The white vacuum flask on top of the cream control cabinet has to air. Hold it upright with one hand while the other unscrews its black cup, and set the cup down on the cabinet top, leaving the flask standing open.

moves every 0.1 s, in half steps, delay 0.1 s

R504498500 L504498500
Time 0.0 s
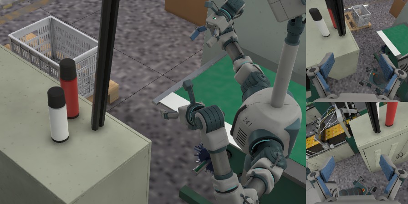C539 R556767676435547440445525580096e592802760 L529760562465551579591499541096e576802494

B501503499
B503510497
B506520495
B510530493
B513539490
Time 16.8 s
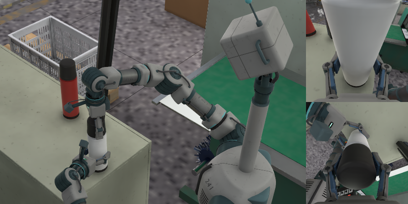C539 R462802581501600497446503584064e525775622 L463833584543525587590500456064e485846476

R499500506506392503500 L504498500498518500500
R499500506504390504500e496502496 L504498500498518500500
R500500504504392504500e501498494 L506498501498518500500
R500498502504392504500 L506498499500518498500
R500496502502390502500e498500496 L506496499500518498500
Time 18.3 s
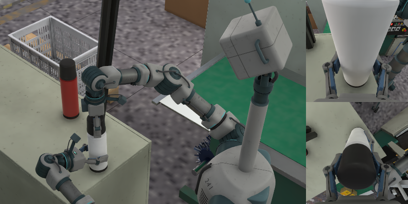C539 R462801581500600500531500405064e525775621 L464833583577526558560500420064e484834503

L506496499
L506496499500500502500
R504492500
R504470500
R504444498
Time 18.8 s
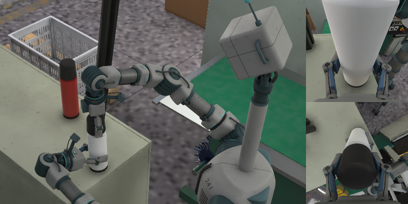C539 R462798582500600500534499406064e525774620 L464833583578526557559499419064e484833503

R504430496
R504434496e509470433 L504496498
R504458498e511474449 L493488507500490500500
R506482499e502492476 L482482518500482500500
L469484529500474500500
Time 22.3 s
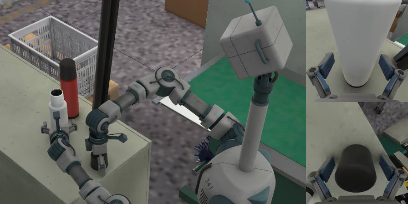C539 R463848584500600500527500404096e523788636 L421833622484526595599500517096e486830513

R504428496500500502500e509472489 L515484427
R511406495499500508500e521458494 L520476401496500500500
R519402494499500514500e531458507 L523468394488502497500e486472396
R522414498497500526500 L524460400478502496500
R522432502497500534500 L521456416468502495500
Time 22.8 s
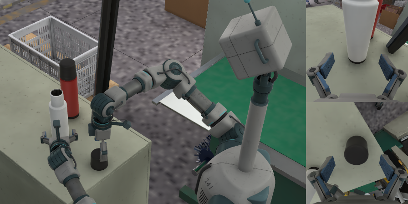C539 R466827584488599499526502404096e532778639 L425827598484534592599500517096e481825485

R522448504494500536500 L517452431470502495500
R523454506495500534500 L516452445479500494500
R531456507495500530500 L509470467486500497500
R538460506496498524500 L505488488
R526476503
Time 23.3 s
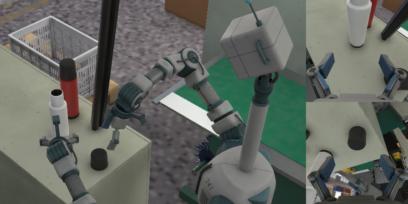C539 R473814585459591495525506403096e546773650 L428819586485550585599500517096e483814478

R510492501500500504500
hold
R500498498
hold
hold
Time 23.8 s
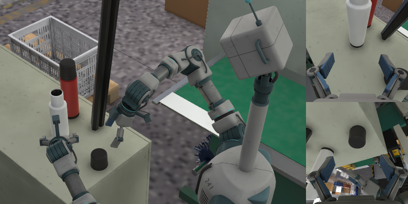C539 R474814585458590494525506403096e547773650 L427819587485550585599500517096e482814478

R502496496 L504496496
R501494494 L503496494
R501494494 L503496494
Re499496494
hold
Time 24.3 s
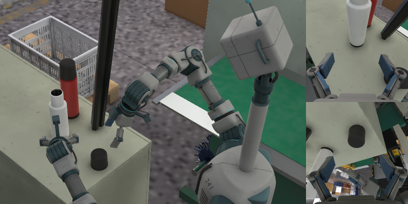C539 R474813584458591494525506403096e547772649 L428819586485550585599500517096e483814478

hold
L504496498
hold
hold
hold
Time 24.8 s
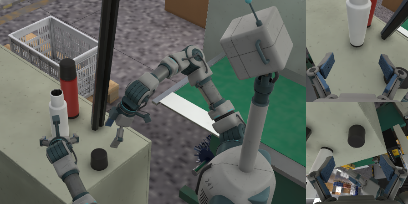C539 R474813584458591494525506403096e547772649 L428819586485550585599500517096e483814478

hold
hold
hold
hold
hold
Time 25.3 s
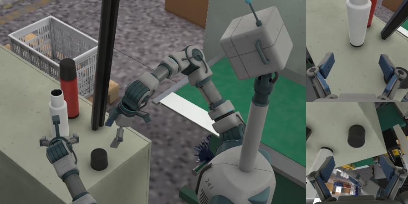C539 R474813584458591494525506403096e547772649 L428819586485550585599500517096e483814478

done
